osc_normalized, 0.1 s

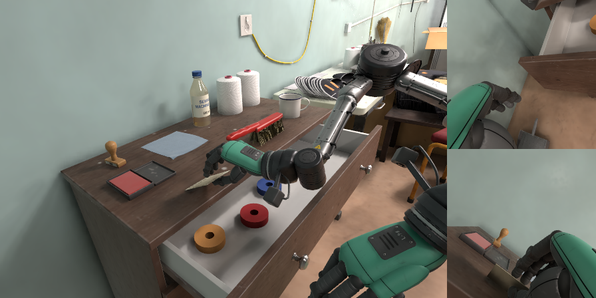R 683 -359 196, 58 -40 -71, 58 -40 71, 9, tips 16 33 124, 21 58 125, 4 57 126, -12 56 122, -28 59 109. L 491 -70 160, 0 0 -100, -100 0 0, 96, tips 15 12 123, 21 -106 124, 4 -106 125, -13 -107 122, -28 -104 102. Camera 670 156 525, -3 -89 -46, -100 6 -6

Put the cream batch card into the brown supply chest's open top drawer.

[0.011, -0.007, 0.010, 0.000, 0.000, 0.000, 0.97, -0.006, 0.008, 0.000, 0.000, -0.011, 0.000, 0.000, -0.009, 0.000, 0.000, 0.000, 0.000, 0.000, -0.010, 0.000, 0.000, 0.000, 0.000, 0.000, 0.000, 0.000, -1.00, 0.000, 0.000, 0.000, 0.000, 0.000, 0.000, 0.000, 0.000, 0.000, 0.000, 0.000, 0.000, 0.000, 0.000, 0.000]
